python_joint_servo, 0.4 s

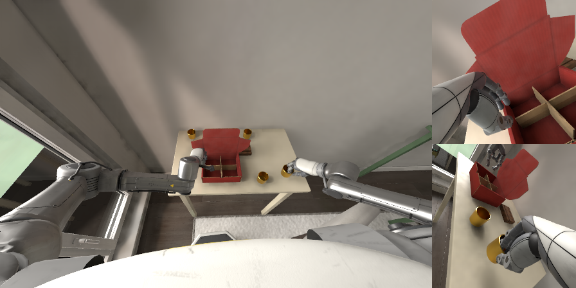R joints -10 77 -39 113 42 -11 -3, 427 -451 96, 19 -6 -98, 70 71 9, 0, tips 17 43 134, 26 59 135, 6 58 135, -11 47 60. L joints 45 34 -92 109 -4 -70 107, 532 14 113, 11 -16 -98, -99 6 -12, 21, tips 16 -32 134, 25 -69 135, 7 -70 135, -11 -43 71. Torso joints 901. Base. Head -6 53. Camera 128 -11 799, 60 -6 -80, -10 -99 0
right.servo_j([-0.168, 1.342, -0.679, 1.975, 0.741, -0.196, -0.051])
right.gripper.move(0.000)
right.move_thumb(0.017, 0.043, 0.134)
right.move_index(0.026, 0.059, 0.135)
right.move_middle(0.006, 0.058, 0.135)
right.move_ring(-0.011, 0.047, 0.060)
left.servo_j([0.778, 0.602, -1.600, 1.899, -0.072, -1.226, 1.870])
left.gripper.move(0.021)
left.move_thumb(0.016, -0.032, 0.134)
left.move_index(0.025, -0.069, 0.135)
left.move_middle(0.007, -0.070, 0.135)
left.move_ring(-0.011, -0.043, 0.071)
torso.move(0.901)
base.move(0.000, 0.000, 0.000)
head.move(-0.101, 0.919)

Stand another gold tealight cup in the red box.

right.servo_j([-0.005, 1.260, -0.728, 2.094, 0.702, -0.416, -0.028])
right.move_thumb(0.019, 0.069, 0.122)
right.move_index(0.023, 0.045, 0.129)
right.move_middle(0.006, 0.045, 0.128)
left.servo_j([0.826, 0.836, -1.621, 1.943, -0.053, -0.999, 1.754])
left.move_thumb(0.015, -0.032, 0.134)
left.move_ring(-0.011, -0.043, 0.070)
